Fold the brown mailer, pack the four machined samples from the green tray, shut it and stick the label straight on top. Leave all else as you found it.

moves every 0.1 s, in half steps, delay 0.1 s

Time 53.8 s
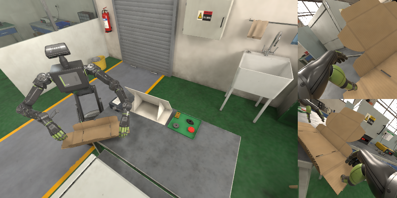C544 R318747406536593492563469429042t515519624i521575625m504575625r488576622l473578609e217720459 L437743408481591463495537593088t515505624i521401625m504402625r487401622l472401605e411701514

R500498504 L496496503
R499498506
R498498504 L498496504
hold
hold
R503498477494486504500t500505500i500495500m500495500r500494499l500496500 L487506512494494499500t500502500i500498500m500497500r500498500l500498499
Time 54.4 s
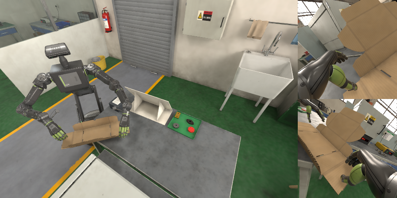C544 R318747406536593492563469429042t515519624i521575625m504575625r488576622l473578609e217720459 L437743408481591463495537593088t515505624i521401625m504402625r487401622l472401605e411701514

R508498453490472506500 L474516520486488497500e542522573
R512496441487466507500i500495500m500495500r500494500l500496500 L466518519487486500500m500498500r500498500
R513494435485464508500t500504500i500496500m500496500r500496500l500496500 L455512504493490501500
R512496428484462510500i500499500m500499500l500496500 L450508493497494501500
R510498427484460510500t501512497i500494499m500497499 L455510491500494500500
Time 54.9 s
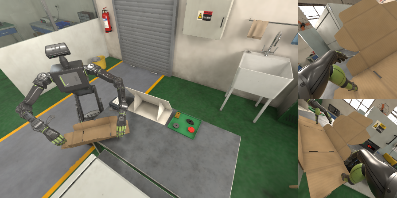C544 R320747392532595491582468452029t515525624i521569625m504569625r488569622l472572609e224714453 L429747410486588454487544589093t515507624i521399625m504399625r487399622l472400604e418704526

R514504433487466507500t500503500i500498500m500499500 L469512495
R517512444492480503500t500509498i500494499m500496500 L485512499
R518524455t499498501i500501500m500500501 L495512502
R515532465t499495501i500502500
R511536479i500503501
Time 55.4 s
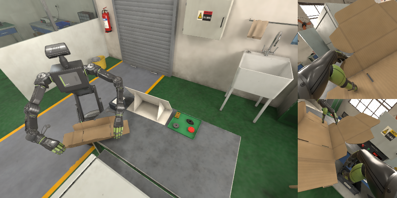C544 R325751376530595492591469472019t515532623i521565625m504567625r488568621l472570609e247710448 L425749409487588454485544588092t514507624i521399625m504399625r487399622l472400604e418701526

R504538496 Lt501501500
R497530510
R492514521 Lt501501500
R489500526
R489498530 L494512504498504499500
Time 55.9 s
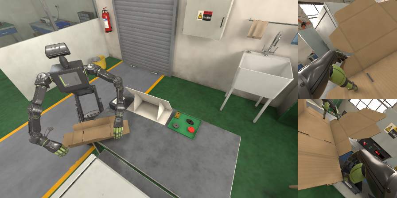C544 R325758377529595491591469471026t515527624i521567625m504567626r488568621l472570609e251713449 L425749409487588454485544589092t514507624i521399625m504399625r487399622l472400604e418701525

R489498530500502500500 L492510503497506501500t502501500
R488498532 L493510501499508502500
R487498534500502500500 L493510501498510499500t502502500
R486498536500502500500t501499500e453504508 L492510503498510499500
R487498538500504500500e454500506 L492510503498510499500
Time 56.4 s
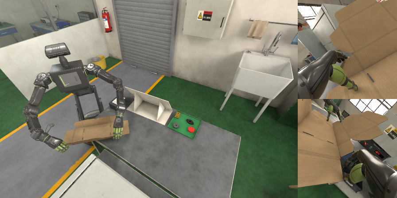C544 R322758386529595490590469470026t514527624i521567625m504567626r488568621l472570609e236717452 L424749409484588455491544590092t515507625i521399625m504399625r487399622l472400604e416705525

R489496539 L492510503498512499500
R490498538501502498500 L494510504498512499500
R491500536501502498500 L494510504497510501500
R491498531500502500500t501500501 L492510503499510502500t500502499
R493498528500502500500 L495510502500508500500
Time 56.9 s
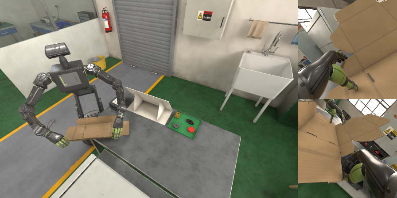C544 R320758396529595489589469467026t515526624i521567625m504567626r488568621l472570609e226718454 L422749409479588457500544590092t516507625i521399625m504399625r487399622l472400604e414708523

R495496513 L495510502498506499500
R497490492 Lt499502500
R497474483
R496454491
R494446508500504500500t500500499 L498514504
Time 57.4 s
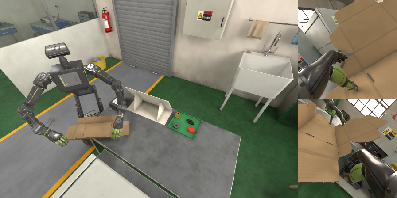C544 R319754395529595489589469467026t515526625i521567625m504567626r488568621l472570609e225717454 L422749409479588458502544590093t516507624i521399625m504399625r487399622l472400604e414708522

R495448522502512496500 L498520504
R497464537506522492500 L496526503
R502480546508532488500 L496532503t498502499
R505492552509536487500 L496534503
R509494554509538487500 Lt498502499
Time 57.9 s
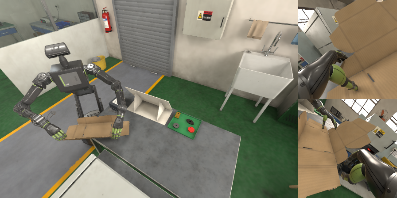C544 R318745404533593486579465450026t516526624i521567625m504567626r488568621l472570609e218714455 L422749409479588458502543590093t516507624i521399625m504399625r487399622l472400604e413708521

R507494539508532488500e491528518 L496534503
L496534503
R502500501
Lt497503499
hold
Lt496503499
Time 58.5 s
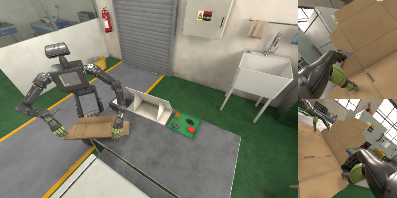C544 R319744411536592484567462436026t516526624i521567625m504567626r488568621l472570609e215719459 L422749409479589459502542591093t516507624i521399625m504399625r487399622l472400604e413708520

hold
R504502496
hold
Lt496503499
hold
Lt495503499
Li500502500
Li500511502
Li500513502
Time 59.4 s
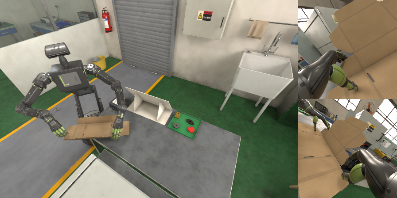C544 R319744410536592484567462436026t516526624i521567625m504567626r488568621l472570609e215719459 L422749408479589459501542591092t516507624i521400625m504399625r487399622l472400604e413708520

Li500513502
Lt496502499i501515501
Li501515501
Li501515500
Li500515500
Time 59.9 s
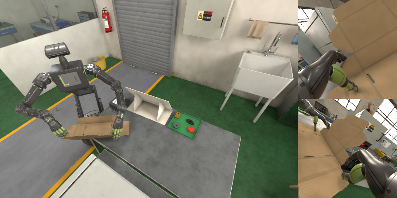C544 R319744410536592484567462436026t516526624i521567625m504567626r488568621l472570609e215719459 L422749408479588458501543590088t516509624i522412627m504399625r487399622l472400604e413708520

Li500515500
Li499514499
hold
Li499493499
Li498493499
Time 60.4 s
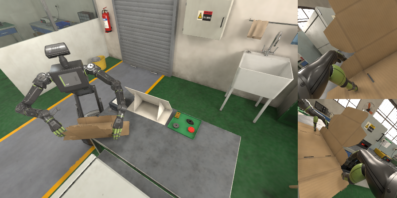C544 R319744410536592484567462436026t516526624i521567625m504567626r488568621l472570609e215719459 L422749408479588458501543590079t515508624i521428626m504399625r487399622l472400604e413708520

Li498494498
Li500499499
Li501502500
L497534505493504501500
L496532507487506500500i501503500
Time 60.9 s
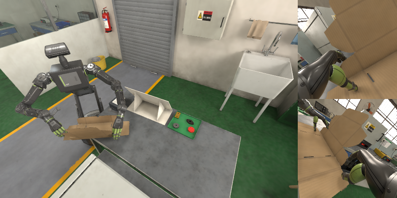C544 R319744410536592484567462436026t516526624i521567625m504567626r488568621l472570609e215719459 L422749409479589459502543590082t515507624i520422625m504399625r487399622l472400604e413708521

L496530509482508500500i501504500
L496530509482508500500i502505500
L496530507484506501500i501505500
Li501503500
Li499499500
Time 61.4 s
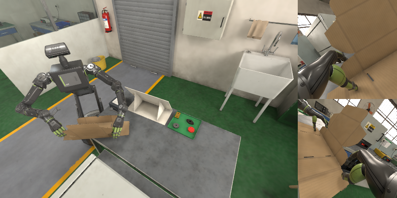C544 R319744410536592484567462436026t516526624i521567625m504567626r488568621l472570609e215719459 L422748410476584451505551586079t516507624i522427625m504399625r487399622l472400604e413712523

hold
hold
Li499496500
Li499495500
Li500509500
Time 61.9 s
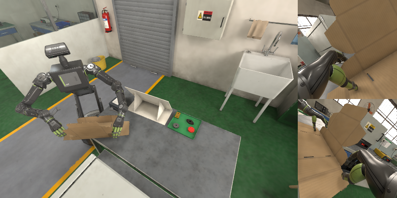C544 R319744410536592484567462436026t516526624i521567625m504567626r488568621l472570609e215719459 L422748410476584451505551586080t516507625i521423625m504399625r487399622l472400604e413712523

Li501509500
Li501508501
Li501508500
Li501509500
Li500510499
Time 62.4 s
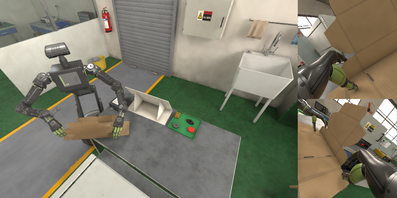C544 R319744410536592484567462436026t516526624i521567625m504567626r488568621l472570609e215719459 L422748410476584451505551586076t516507624i522432626m504399625r487399622l472400604e413712523

hold
Li500505499
hold
hold
hold
